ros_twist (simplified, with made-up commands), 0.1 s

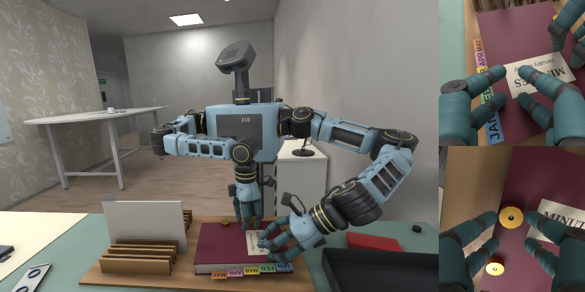R 368 115 61, 0 0 -100, 77 64 0, 30, tips 19 -23 131, 19 23 131, -19 23 131, -19 -24 132. L 463 198 71, 9 -78 -62, -99 -11 0, 12, tips 18 14 131, 19 -14 131, -19 -14 131, -19 15 131. Base. Camera 896 298 438, -87 -43 -24, -43 90 -6

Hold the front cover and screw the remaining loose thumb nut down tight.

right_twist: {linear: {x: 0.000, y: 0.000, z: 0.000}, angular: {x: 0.00, y: 0.00, z: 0.00}}
right_gripper: {position: 0.030}
right_thumb: {thumb_x: 0.000, thumb_y: 0.000, thumb_z: 0.000}
right_index: {index_x: 0.000, index_y: 0.000, index_z: 0.000}
right_middle: {middle_x: 0.000, middle_y: 0.000, middle_z: 0.000}
right_ring: {ring_x: 0.000, ring_y: 0.000, ring_z: 0.000}
left_twist: {linear: {x: 0.000, y: 0.000, z: 0.000}, angular: {x: 0.00, y: 0.00, z: 0.00}}
left_gripper: {position: 0.012}
left_thumb: {thumb_x: 0.000, thumb_y: 0.000, thumb_z: 0.000}
left_index: {index_x: 0.000, index_y: 0.000, index_z: 0.000}
left_middle: {middle_x: 0.000, middle_y: 0.000, middle_z: 0.000}
left_ring: {ring_x: 0.000, ring_y: 0.000, ring_z: 0.000}
cmd_vel: {linear: {x: 0.000, y: 0.000}, angular: {z: 0.00}}
